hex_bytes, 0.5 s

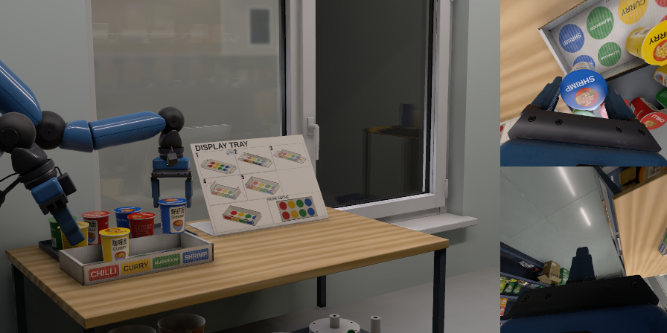R -334 334 1310, 42 90 12, -29 0 96, 0. L -216 394 1901, 0 100 -1, -100 0 5, 78. Base. Camera 1357, 0 16 99, 100 2 0

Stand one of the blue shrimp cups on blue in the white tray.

800800800800800800FF87FA807AC8800800800340800800800
